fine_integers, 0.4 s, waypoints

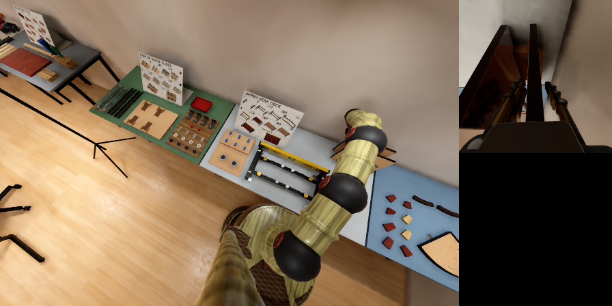R 808 -335 143, 0 -62 -79, 100 0 0, 45. Base. Camera 36 215 1054, 36 18 -92, 44 -90 0
80782,-33493,14260,18339,18428,-6351,4542,0,0,0

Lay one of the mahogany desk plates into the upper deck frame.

80810,-33483,14341,18320,18412,-6236,542,4,-27,-1
